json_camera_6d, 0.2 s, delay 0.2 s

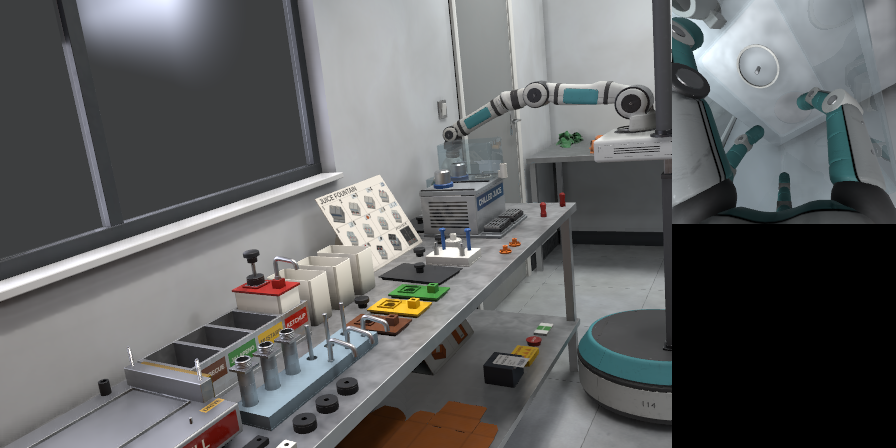R 524 -154 2822, 5 96 27, -82 -11 55, 158, tips 0 -113 130, 36 -11 147, 61 84 140, -60 84 139, -34 -10 147. Base. Camera 616, -14 -97 -21
{"arm": {"position": [0.524, -0.154, 2.822], "rotation": [-0.563, 0.253, -0.787, -0.825, -0.110, 0.555], "gripper": 0.158, "thumb": [0.000, -0.113, 0.130], "index": [0.036, -0.011, 0.147], "middle": [0.061, 0.084, 0.140], "ring": [-0.060, 0.084, 0.139], "little": [-0.034, -0.010, 0.147]}, "base": [0.000, 0.000, 0.000]}

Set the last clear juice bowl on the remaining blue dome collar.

{"arm": {"position": [0.521, -0.200, 2.809], "rotation": [-0.561, 0.255, -0.787, -0.826, -0.114, 0.552], "gripper": 0.158, "thumb": [0.000, -0.119, 0.127], "index": [0.044, -0.015, 0.145], "middle": [0.066, 0.090, 0.132], "ring": [-0.070, 0.095, 0.129], "little": [-0.043, -0.016, 0.146]}, "base": [0.000, 0.000, 0.000]}
